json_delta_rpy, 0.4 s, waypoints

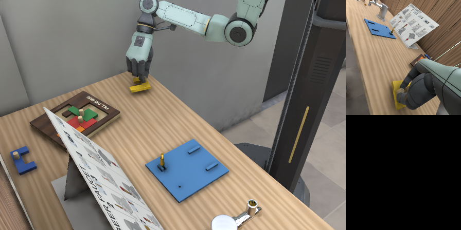R 480 109 814, 0 0 -100, 5 100 0, 1, tips 20 40 148, 21 69 150, 8 51 85, -14 49 76. Base. Camera 39 1118 1554, 23 -73 -65, -95 -31 1

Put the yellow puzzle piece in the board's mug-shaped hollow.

{"arm": {"position": {"x": -25.7, "y": -47.6, "z": 77.1}, "rotation": {"roll": -0.1, "pitch": 0.2, "yaw": -12.4}, "grip": 0.00, "thumb": {"thumb_x": 0.9, "thumb_y": 7.2, "thumb_z": -2.1}, "index": {"index_x": 1.1, "index_y": -8.9, "index_z": -2.1}, "middle": {"middle_x": 0.0, "middle_y": 0.2, "middle_z": -6.8}, "ring": {"ring_x": 0.0, "ring_y": 1.0, "ring_z": -5.1}}}
